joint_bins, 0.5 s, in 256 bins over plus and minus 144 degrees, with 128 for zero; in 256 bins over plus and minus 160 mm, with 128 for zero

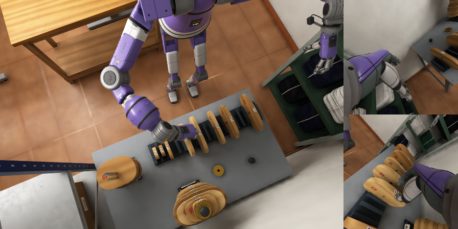R joints 69 47 -56 86 -85 64 101, 515 -174 157, 25 3 -97, -12 99 0, 25, tips 15 27 124, 23 67 125, 6 67 125, -10 40 66. L joints 91 109 -74 125 82 -50 21, 366 428 323, 0 0 -100, -100 0 0, 96, tips 15 12 123, 21 -106 124, 4 -106 125, -13 -107 122. Torso joints 477. Base. Camera 630 -283 1187, -23 6 -97, 28 96 0

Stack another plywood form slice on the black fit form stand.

127 126 127 124 128 126 124 1 128 131 127 128 123 128 128 123 128 128 128 128 128 128 128 128 128 128 128 255 128 128 128 128 128 128 128 128 128 128 128 128 128 128 128 128
